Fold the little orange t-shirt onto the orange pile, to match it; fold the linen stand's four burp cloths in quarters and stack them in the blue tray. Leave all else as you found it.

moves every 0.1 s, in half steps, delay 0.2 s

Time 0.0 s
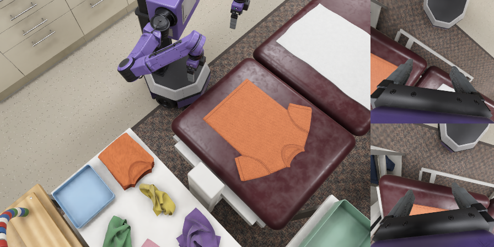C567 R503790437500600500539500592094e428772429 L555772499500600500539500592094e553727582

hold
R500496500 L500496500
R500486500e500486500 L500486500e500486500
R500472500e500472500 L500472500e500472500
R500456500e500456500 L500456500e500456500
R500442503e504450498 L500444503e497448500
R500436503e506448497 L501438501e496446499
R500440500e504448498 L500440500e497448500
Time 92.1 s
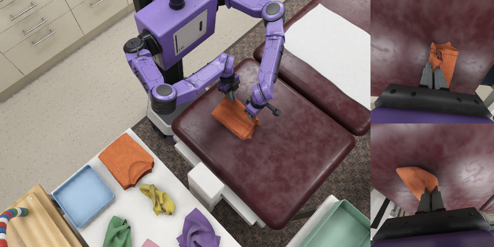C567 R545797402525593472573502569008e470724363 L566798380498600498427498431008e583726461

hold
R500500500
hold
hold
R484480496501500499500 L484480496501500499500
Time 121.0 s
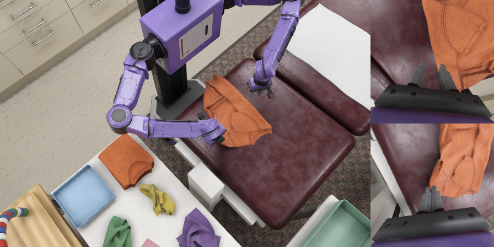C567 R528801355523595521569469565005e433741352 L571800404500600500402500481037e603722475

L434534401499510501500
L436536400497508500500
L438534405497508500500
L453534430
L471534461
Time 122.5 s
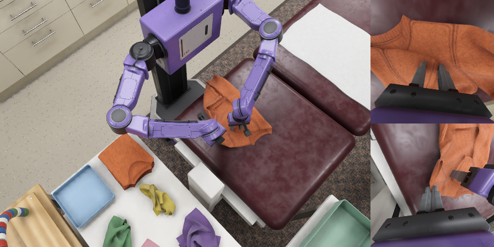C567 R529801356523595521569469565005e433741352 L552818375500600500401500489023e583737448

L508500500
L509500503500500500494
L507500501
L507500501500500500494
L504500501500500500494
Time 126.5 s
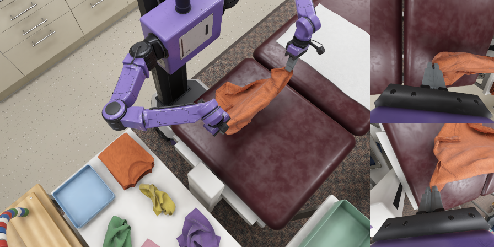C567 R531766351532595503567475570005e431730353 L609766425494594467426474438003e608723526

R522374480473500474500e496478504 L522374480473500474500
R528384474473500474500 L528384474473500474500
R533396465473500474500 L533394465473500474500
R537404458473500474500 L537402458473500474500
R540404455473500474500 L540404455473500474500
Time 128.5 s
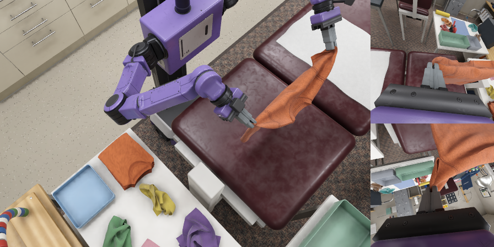C567 R548712333570562464557484581005e438720353 L626712406532562428416484449003e605712522

hold
hold
R524508475497500497500 L525508474499500499500
R548516449496500496500 L548516449496500496500
R569524428494500494500e551514490 L569524428494500494500
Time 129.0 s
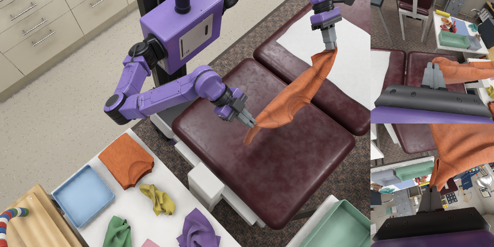C567 R549712333570562463557484581005e438720353 L627712406532562428416484449003e605712522

R575526419493500493500e558516492 L576528421493500493500e514512439
R576524421491500492500e559518493 L577526422493498493500
R566526428e554518496 L569526431493498493500
R539542457e527522495 L539542460
R507564490500502500500e491526495 L508564491500500500500
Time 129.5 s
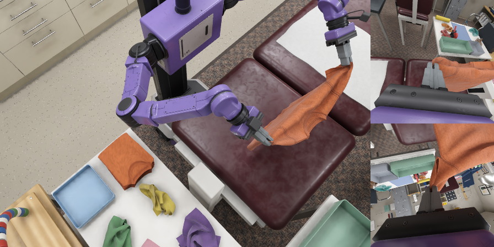C567 R564717317572557461556485582005e450723351 L642718390534558426415485449003e608713508

R483580515503502503500e467530494 L486580517503500503500
R472582529506500506500e457530495 L475582529506500506500
R463584539507500507500e452524498 L463584539507500507500
R456586546510500510500e450526500 L456586546510498510500
R449586553510502513500 L449586553513498510500
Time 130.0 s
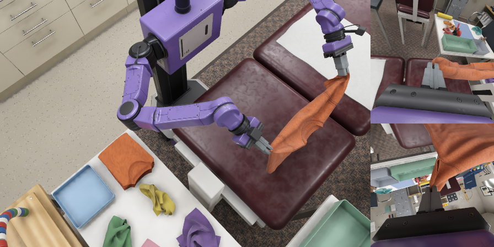C567 R562733318571560462556484581005e445729351 L640733391533560427416484449003e609719512

R445584558512502514500 L445584558514498511500
R443584559512502514500 L443584559514498511500
R443586559512502514500 L443584559514498511500
R445586558512502514500 L445586558514498511500
R445586558512502514500 L445586558514500511500
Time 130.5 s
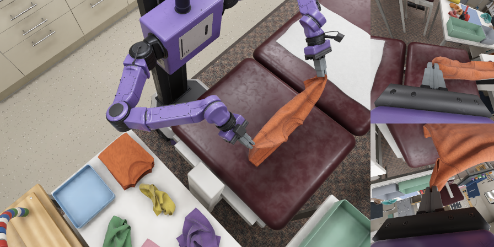C567 R551751330565568466559483579005e434733352 L629752403530568433418483446003e609724523

R445586558512502514500 L445586558514498511500
R443584559512502514500e462522511 L445584558514498511500
R443584559512502514500 L445584558516498510500
R445584558512502514500 L445584558516498510500
R445584558513500518500 L445584558516500512500
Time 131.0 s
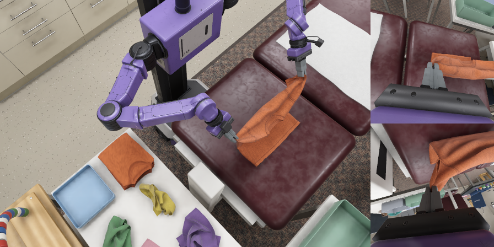C567 R539770343557576471562483577005e424737354 L617770416525577441420483443003e607729532

R446580556515500519500 L445580558517500514500
R445580558517500519500 L445580558519500515500
R446580556517502519500 L445580558520498517500
R445580555517502519500 L446578556520498517500
R446578556517502519500 L446578556520498517500
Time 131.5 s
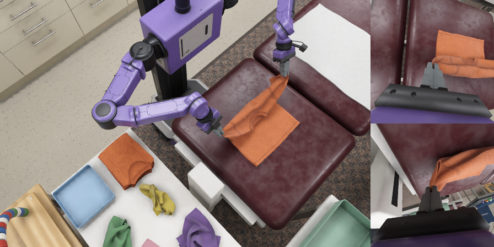C567 R528787355547586479565483574005e419739357 L605788428518586452422483440003e605734538

R445578558516500518500 L446578556520500517500
R445576558516500518500 L446578556519500515500
R445578558517500519500 L445578558522500515500
R449572553515500519500 L447572555520498514500
R463552539512500514500 L463550539514500511500
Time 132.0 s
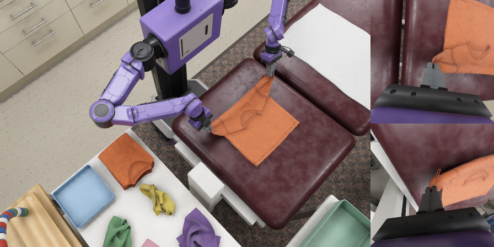C567 R516804368535593490568483572005e415742358 L594804441508593465424483437003e603737541

L481526520
hold
hold
hold
R493518502503500503500 L499516507503500503500
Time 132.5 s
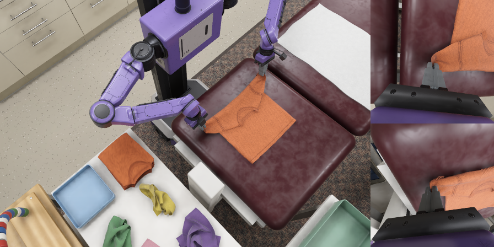C567 R512811372529595495569483571005e415743359 L589811446503596471425483436003e603738542

R486530503506500506534e497514503 L497530514504500504534
R484528502 L499528516504500504500
R489512497 L503512511
hold
R499494499499500501500 L501494501503500500500
R503478500499502507500 L501478496507498498500
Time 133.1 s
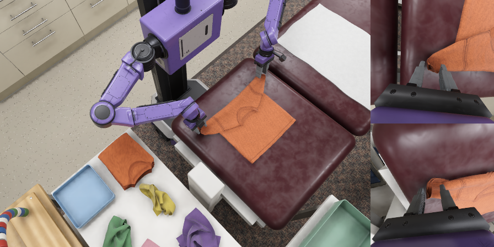C567 R509815373527596497569483570039e414745359 L589815448501596473425483436037e603740543

R508456500499502513500 L503458491513498498500
R511442497499502516500 L503442489516498498500
R514440497498500517500 L500440486518500498500
R523460499497488514500 L497458475514512497500
R533482504497472511500 L494482463511528497500e524480437
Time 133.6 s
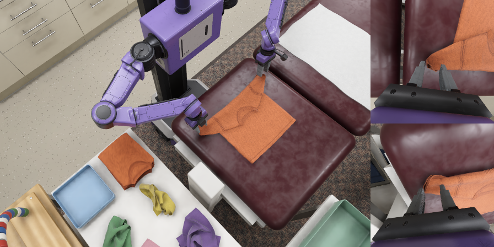C567 R510807372520598496571488570039e419742356 L590808447503598480426488434037e605736537

R541500506497462509500 L492500456507538498500
R544506506499458507500 L490508452507542498500
R545508505499456507500 L490508452506544497500
R543508505497456506500 L490508452506544497500
R543508505497456506500e555508489 L489506454504544498500
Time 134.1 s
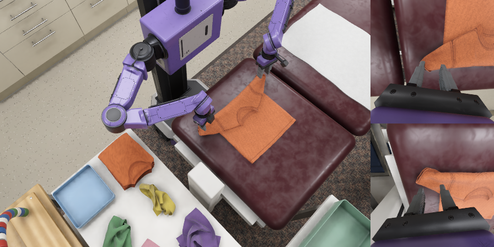C567 R518805373513599498555495584039e431742352 L588805439501599487413494451037e610731523

R543508505499456504500e556514493 L489508454504544498500
R544508506499456504500 L491508455504544498500
R543508505497456506500 L492508453506544497500
R543508505497456506500 L490506452506544497500
R543508505497456506500 L490506452506544497500
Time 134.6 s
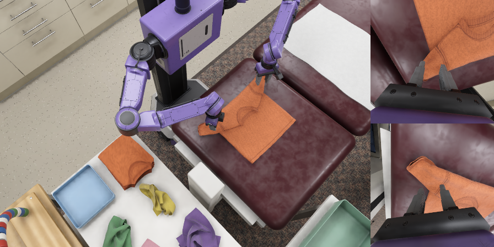C567 R527806374509600500524497597039e443743350 L586807429499600491402497482037e611728509

R543508505497458506500 L490508452506544497500
R544508506497458506500e555514503 L492508453504544498500
R544506506497458506500 L492508453504544498500
R543506505497456506500 L492508453504542498500
R543508505499456504500 L490506452506542497500
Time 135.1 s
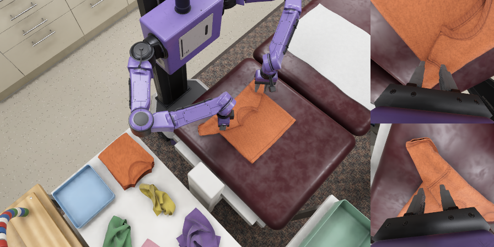C567 R536808375504600501492500600039e456745350 L584808418499600496401499514037e610727495

R541508503499458504500 L491506455506540497500
R528506502499470504500 L494504469503530497500
hold
hold
R501498501499500499500 L500500500
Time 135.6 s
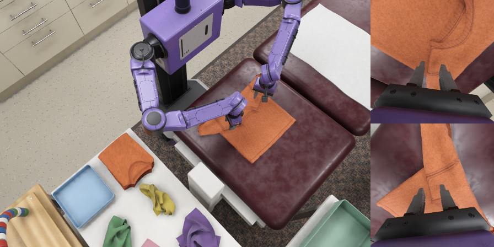C567 R545810375500600500464499593039e465746352 L582810409500600500409500541037e608726484

hold
hold
R500516500 L500516500e503516500
R499534501 L500534500
R499548501e497530503 L500546500
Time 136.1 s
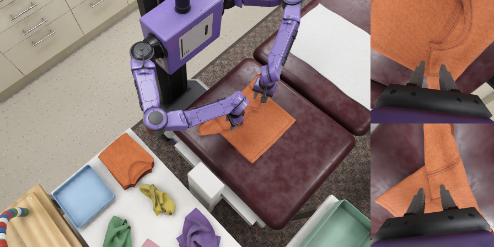C567 R545810375500600500464500593039e465746352 L582810409500600500409500542037e608727484

R500548500e499532504 L500546500
R499534501 L499534501
R499518504500500500493 L496518502500500500494
R497504506 L494504503
R497500509500500500494 L493500504500500500492
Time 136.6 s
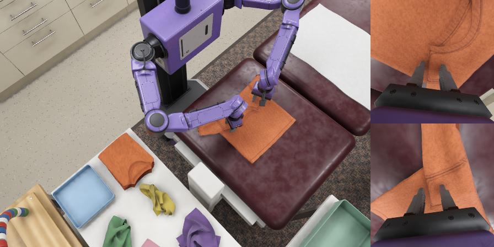C567 R545818376500600500464500593035e465751352 L582818409500600500409500542037e608731483

R496500507 L493500504
R496500507500500500492 L493500504500500500492
R496500507 L493500504
R496500507500500500494 L493500504500500500494
R497500509 L493500502
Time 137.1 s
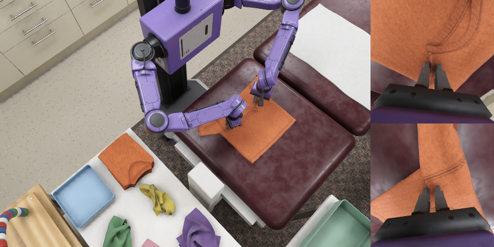C567 R544818377500600500464500593018e465751352 L581818410500600500409500542017e608731483

R499500507500500500494 L493500502500500500494
R497500506500500500494 L493500502500500500494
R499500504
hold
hold
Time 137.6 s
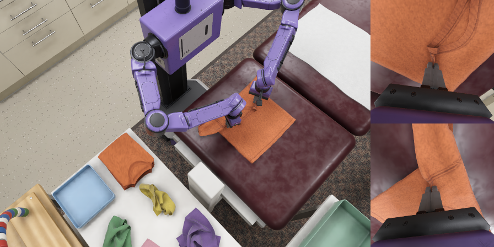C567 R544818379500600500464500593004e465751352 L579818411500600500409500542003e608731483

hold
R486478512 L488478516
R471456525 L477456530
R460438533e473470491 L467438543
R454434536500498500500 L463434548500502500500
R456438541497488497500 L461440549498512496500
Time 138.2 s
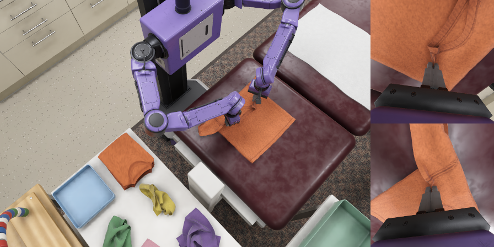C567 R541814381500600500464500593004e462747351 L577814413500600500409500542003e609728486

R454446542493478496500 L459444546496522493500
R454448545490470493500 L457448548493532490500
R457452545490468493500e479476496 L457452545493532490500
R470466532491476495500e487488499 L468466533496524493500
R483484517
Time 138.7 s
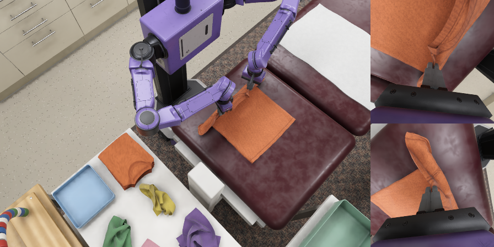C567 R531802390504600496452506588004e456741350 L569802424504600495416506553003e609720495

hold
hold
R500500500501500501500 L500500500500500500500
hold
hold
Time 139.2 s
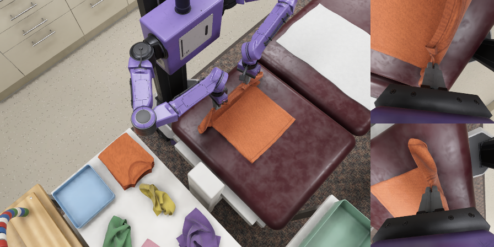C567 R529799393506600493446509583004e456741350 L566798427506600494420508560003e609719496

hold
hold
hold
hold
hold
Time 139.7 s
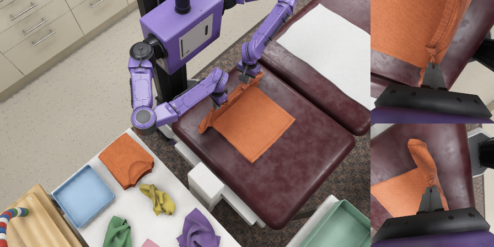C567 R528798393506600494446509583004e456741350 L566798427506600494420509560003e609719496

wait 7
R488508513501490501500 L488510513503510503500
R475518526504480504500 L475520526504520504500
R465526536504472507500 L465528536507528504500
R464528538506470508500 L463528539509528505500
R463530539506470508500e494526500 L464528538509528505500
R464530538506472508500 L464528538507528507500
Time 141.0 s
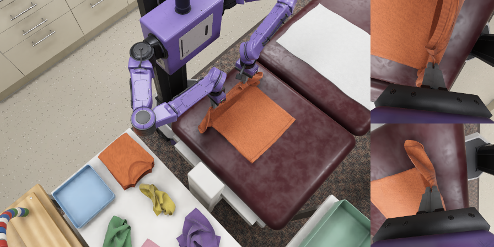C567 R524801397504600496436506577004e455742350 L562802431504600496427505568003e609720496

R465532536506476506500 L465532536506524506500
R468536533504482504500 L467536535504520504500
R470538532504484504500 L470538532503516503500
R470540532503486503500 L471540533503514503500
R470540532503486503500e494532503 L472540532503514503500
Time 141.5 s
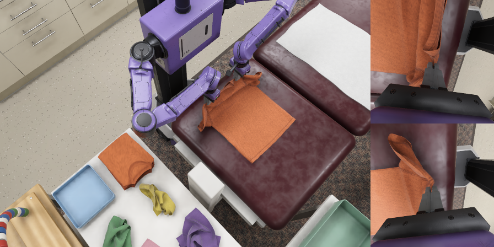C567 R517809405500600500423499564004e454748350 L554808439499600500441500580003e609723494

R472538529503488503518 L474538530504512504519
R485528516506492506500 L485528516507508507500
R499516501509496508500 L497516500509504508500
L506506494507502507500
R503502497506500506500 L501502499506500506500
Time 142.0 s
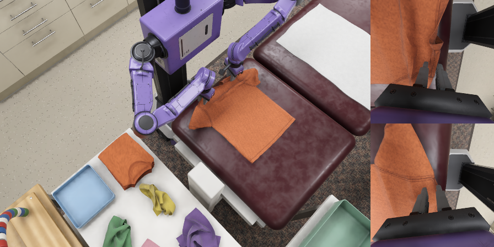C567 R512816411497600503418495557022e454753351 L549816444496600504448495585022e610726491

R485502516510500510500 L486502514509500508500
R468504533516500515500 L468504533514500514500
R457506545520500519500e497516503 L457506545520500519500
R456504546522500521500e497516503 L456504546522500521500
R471488530516500515500 L471488530517498517500
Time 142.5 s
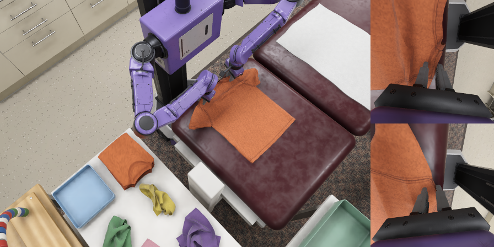C567 R510817413489599511419484556022e454754351 L547817447489599511449485585022e610729491

R489470512510502510500 L489468512510498510500
R504454496506504506500 L503454497506496506500
R508450491 L508450491
R510448490502504504500 L511450488504496501500
R510450490502504504500e506470497 L510452490504498501500
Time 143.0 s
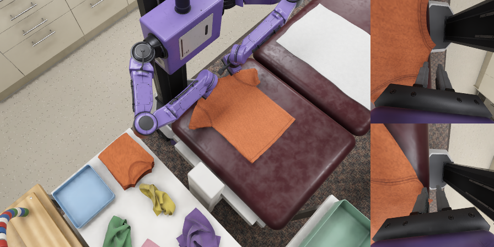C567 R506812417480596521422472555022e454751351 L543812451480596521450472582022e610728494

R507466493e506484500 L507466493
R504482496 L503482497
hold
hold
hold
